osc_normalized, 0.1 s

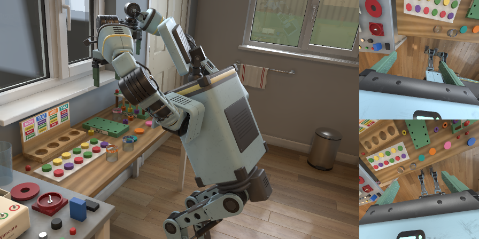R 501 25 482, 1 3 -100, -2 -100 -3, 110. L 324 385 458, 2 -2 -100, 2 -100 2, 110. Base. Camera -514 1306 832, 44 -81 -39, -86 -51 9

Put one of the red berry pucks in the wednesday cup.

[0.000, 0.000, 0.000, 0.000, 0.000, 0.000, -1.00, 0.000, 0.039, -0.006, -0.014, -0.010, 0.029, -1.00, 0.000, 0.000, 0.000]
